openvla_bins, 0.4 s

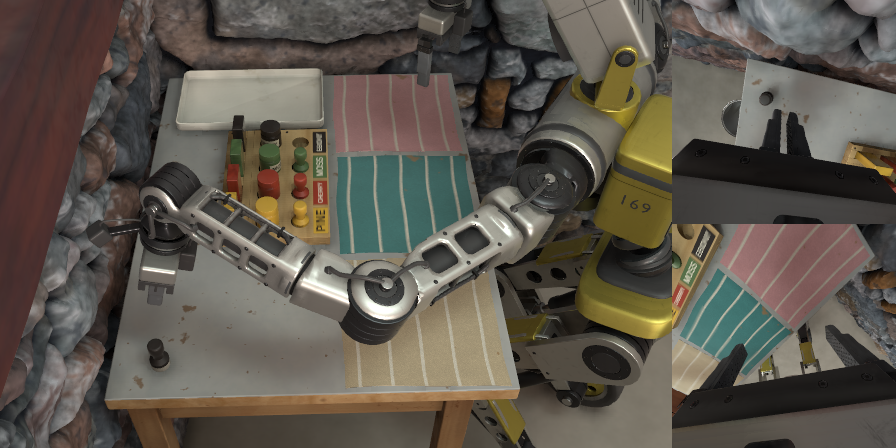R 187 -293 1363, 0 68 74, 55 -62 57, 110. L -260 98 1088, -26 66 71, -2 -74 68, 9. Base. Camera 1004, 0 -68 -74

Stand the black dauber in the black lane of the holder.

128 128 128 128 128 128 255 127 134 128 128 128 128 56 128 128 128
